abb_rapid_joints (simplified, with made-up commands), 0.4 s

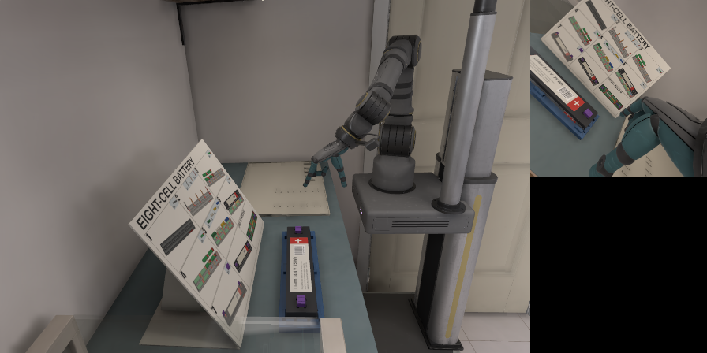R joints -72 -8 -9 123 -44 54 86, 307 275 1012, 2 2 -100, 100 0 2, 60, tips 13 -10 103, 13 88 104, 5 37 62. Torso joints 512. Base. Camera 373 1068 1389, 10 -91 -41, -100 -8 -6
MoveAbsJ [-72.1,-8.3,-9.4,122.8,-44.3,54.0,86.4], v10, fine, tool0;
g_MoveTo 59.8;
Set_thumb [12.6,-10.1,103.2];
Set_index [12.7,87.8,104.2];
Set_middle [4.7,36.8,62.0];
Set_torso [511.6];
Set_base [0.0,0.0,0.0];

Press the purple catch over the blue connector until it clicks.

MoveAbsJ [-72.4,-11.2,-8.6,124.6,-44.0,55.9,86.3], v40, fine, tool0;
g_MoveTo 59.5;
Set_thumb [12.6,-9.9,103.7];
Set_index [12.7,88.8,104.0];
Set_middle [4.7,36.7,62.1];
Set_base [-0.1,0.0,0.0];
